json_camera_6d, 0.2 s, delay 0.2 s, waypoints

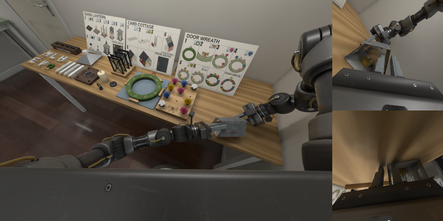R 384 64 624, -62 46 64, 5 83 -55, 21. L 270 75 533, 98 -18 -3, 0 17 -99, 16. Base. Camera 1350, 0 -56 -83
{"right": {"position": [0.384, 0.064, 0.624], "rotation": [0.783, 0.308, 0.540, 0.052, 0.834, -0.550], "gripper": 0.021}, "left": {"position": [0.270, 0.075, 0.533], "rotation": [-0.187, -0.968, -0.166, -0.001, 0.170, -0.986], "gripper": 0.016}, "base": [0.000, 0.000, 0.000]}

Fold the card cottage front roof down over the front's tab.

{"right": {"position": [0.385, 0.061, 0.621], "rotation": [0.785, 0.300, 0.542, 0.065, 0.830, -0.553], "gripper": 0.021}, "left": {"position": [0.250, 0.080, 0.531], "rotation": [-0.185, -0.968, -0.167, -0.002, 0.170, -0.985], "gripper": 0.056}, "base": [0.000, 0.000, 0.000]}
